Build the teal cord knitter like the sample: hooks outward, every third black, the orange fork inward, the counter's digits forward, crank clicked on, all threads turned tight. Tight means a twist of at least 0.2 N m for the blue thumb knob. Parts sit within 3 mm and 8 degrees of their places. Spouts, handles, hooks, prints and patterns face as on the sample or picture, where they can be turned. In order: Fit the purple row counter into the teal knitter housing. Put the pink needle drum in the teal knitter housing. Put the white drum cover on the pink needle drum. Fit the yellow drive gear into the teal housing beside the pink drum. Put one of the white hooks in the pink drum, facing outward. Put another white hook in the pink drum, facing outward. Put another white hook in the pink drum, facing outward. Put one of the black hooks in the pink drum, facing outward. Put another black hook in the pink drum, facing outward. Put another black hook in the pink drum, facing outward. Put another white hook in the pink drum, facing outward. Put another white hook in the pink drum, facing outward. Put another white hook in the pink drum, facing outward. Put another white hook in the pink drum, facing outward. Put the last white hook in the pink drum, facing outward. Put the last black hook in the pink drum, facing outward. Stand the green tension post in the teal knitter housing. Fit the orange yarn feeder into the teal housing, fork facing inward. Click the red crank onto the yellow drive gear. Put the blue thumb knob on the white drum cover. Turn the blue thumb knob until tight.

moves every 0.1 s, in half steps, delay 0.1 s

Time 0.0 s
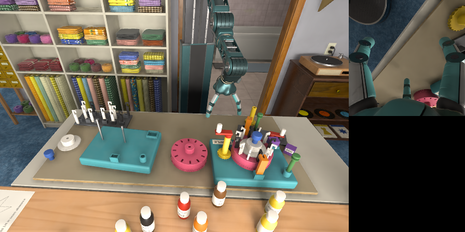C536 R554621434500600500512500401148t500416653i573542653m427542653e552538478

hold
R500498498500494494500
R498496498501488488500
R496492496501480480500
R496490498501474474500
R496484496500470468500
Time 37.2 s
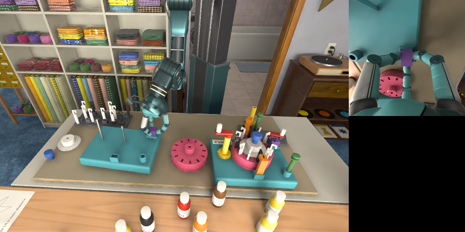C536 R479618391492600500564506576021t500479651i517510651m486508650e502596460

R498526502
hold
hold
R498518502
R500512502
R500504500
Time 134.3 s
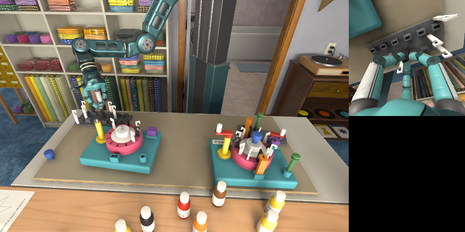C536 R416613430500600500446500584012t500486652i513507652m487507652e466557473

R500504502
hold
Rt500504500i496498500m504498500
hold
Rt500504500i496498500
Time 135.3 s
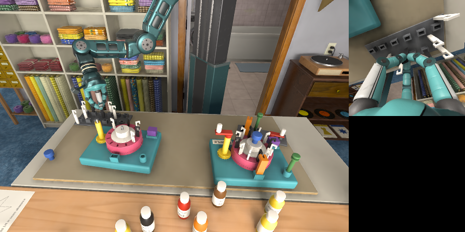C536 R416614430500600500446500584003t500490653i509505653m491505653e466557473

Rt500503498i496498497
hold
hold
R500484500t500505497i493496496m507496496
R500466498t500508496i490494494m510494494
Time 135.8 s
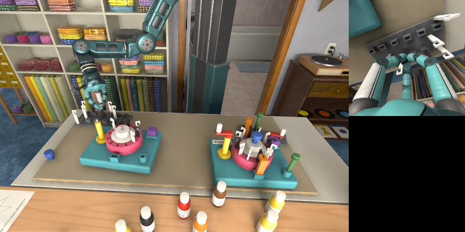C536 R416614430500600500446500584003t500490652i508505652m491505652e466557473

R498450498
R494444494500494504500
R483446481497480518500
R470452464494464532500
R461458444494448544500
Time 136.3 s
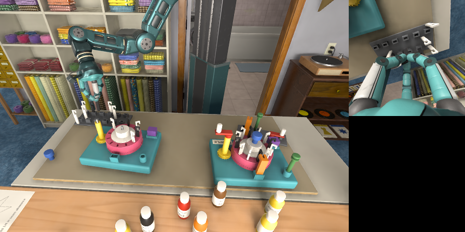C536 R413601427491600498438497578001t500491651i508504652m492505652e465556472

R457462430493436552500
R462462420493428554500
R472462416493424552500
R486462415495422550500
R498464414498420548500
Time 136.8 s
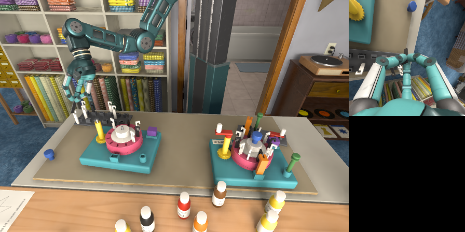C536 R403591407456586475412465532001t500491651i508504652m492505652e465553465

R512468415500418546500
R526472417502418542500
R538476422504416540500
R548482426508416536500
R559488435510414535500
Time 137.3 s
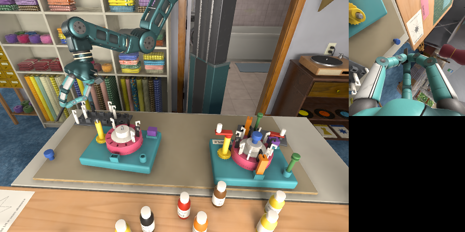C536 R409583385457569442433433469001t500491651i508504652m492505652e467551457

R567490441510414533500
R571494447510412533500
R572498454512414531500
R574504462514414531500
R572506468514414531500
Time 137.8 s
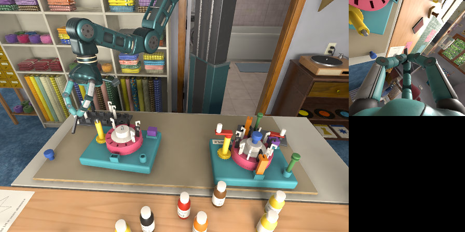C536 R427581370490569428495427432001t500491651i508504652m492505652e471549450

R567508473514414533500
R561508479516414533500
R553510485516418535500
R545512490516422535500
R536512496516430531500
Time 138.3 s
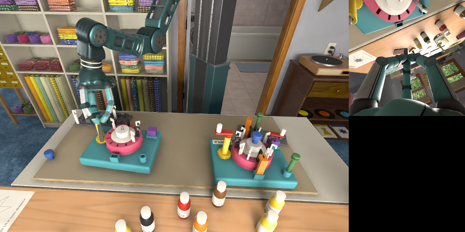C536 R444584365519580443565446446001t500491651i508504652m492505652e476547443

R526510499515440529500
R518508501513450525500
R514508501513458521500
R508506500511464519500
R506506502511466519500
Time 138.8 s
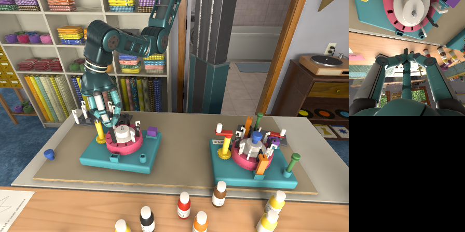C536 R450587365522591465593470480001t500491651i508504652m492505652e481546440

R506506502511468519500
R504506502511468519500
R504506504513468517500
R502506506515468519500
R500508506517466521500
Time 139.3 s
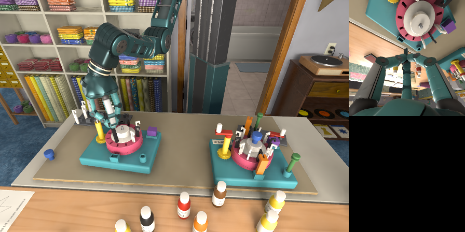C536 R451589367515597481599486506001t500491651i508504652m492505652e484546438

R502512506519462521500
R500516506519466521500
R500522506517472517500
R500526506509484510500
R500524504m509493494
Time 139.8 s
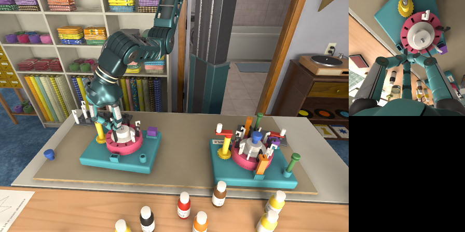C536 R450593369501600500594500533001t500491651i508504652m492505652e487546437

R500516502500500500500
Rm509493494
Rm509493494
Rt500504498i494496497m506495497
Rm506495497
Rm506495497
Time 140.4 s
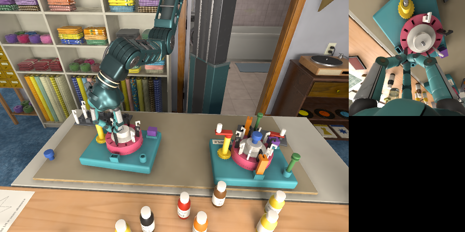C536 R450596369500600500594500534001t500491652i508504652m492505652e488547437

R500500500m506495496
R500502500m506495496
R500506500502502500500m506495496
R500510502m506495496
R500512500m506495496
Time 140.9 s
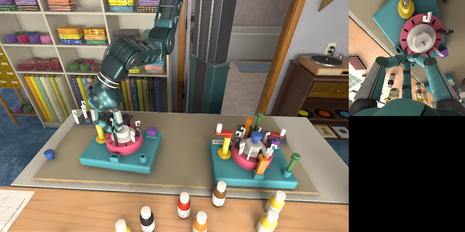C536 R450596369500600500594500534002t500491652i508505652m492505652e488546437

R500512500m506495496
R500510500m506495496
Rm506495496
R500504502m506495496
Rm506495496
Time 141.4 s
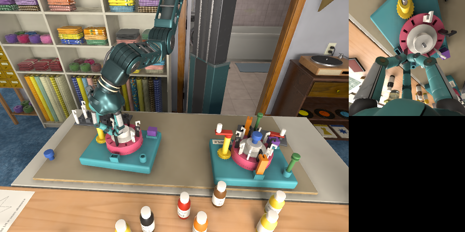C536 R450599369500600501594500533002t500491652i508505652m492505652e488546437

R500500500m506495496
R500500500i494496496m506495496
R500508500i494496496m506495496
R500520500i494496496m506495496
R500524500i494496496m506495496
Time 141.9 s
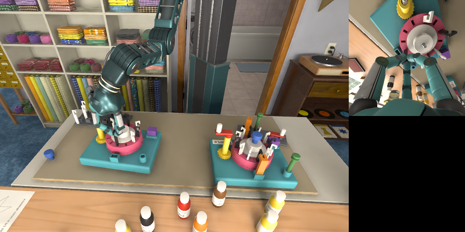C536 R450600369500600501594500533002t500491652i508504652m492505652e488547437

R500520500t500504498i495497497m504496497
R500512500t500501499i498499499m501499499
Rt500499500i501500500m499500500
Rt500499500i501501500
Rt500498500i502501500m499501500
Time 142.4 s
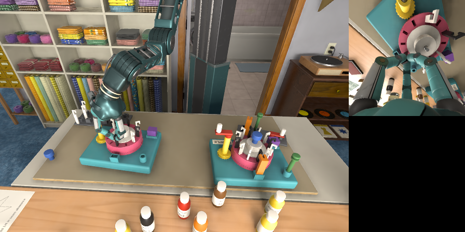C536 R450604369500600501594500533003t500490652i508505652m491505652e488547437

Rt500497500i502501500m498501500
Ri502501500
Ri502501500
Rt500499500i502501500m499501500
hold
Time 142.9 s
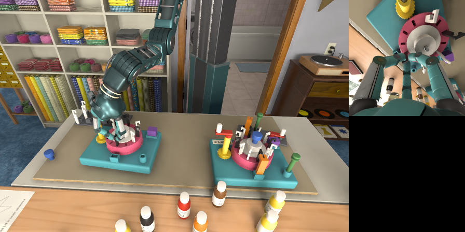C536 R450604369500600501594500533009t500487652i511506652m489507652e488547437

Rm499501500
Rt500499500
hold
hold
hold
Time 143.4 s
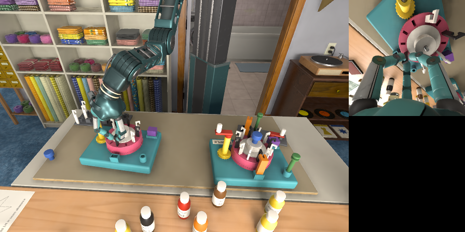C536 R450604369500600501594500533012t500486652i512507652m488507652e488547437

hold
R500486500
R498470500
R494462508500502500500
R485464517500504500500
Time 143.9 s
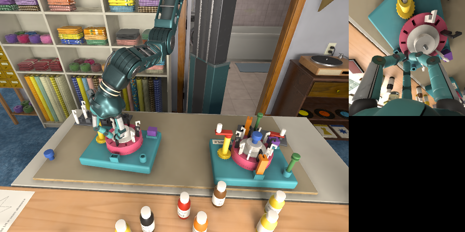C536 R450601369500600501594500533012t500485652i512507652m487507652e488547437

R474470537500508500500
R463476554500512500500
R454484574500516498500
R452490586500518498500
R455498594500518500500
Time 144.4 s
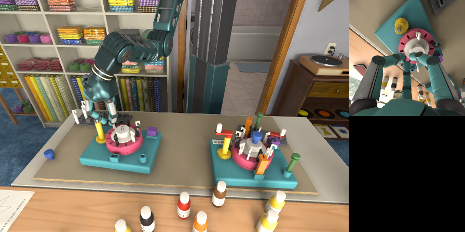C536 R443594380500600500597500525012t500485652i512507652m487507652e485551444

R459502598502518500500
R465506600502518500500
R471508601502520500500
R479514601500520500500
R485518599500518500500
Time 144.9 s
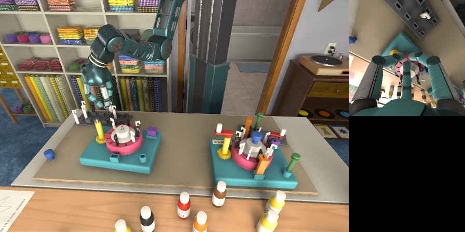C536 R432594405501600500600499508012t500485652i512507652m487507652e484559459

R491526592502516500500
R496532576502514500500
R499540552500510500500
R500542530500506500500
R501536514
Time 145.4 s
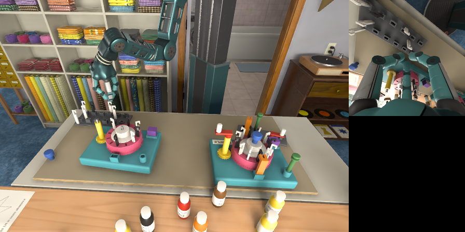C536 R430601427501600499600499495012t500485652i512507652m487507652e489565473

R500524504
R500514500
R500504498
hold
hold
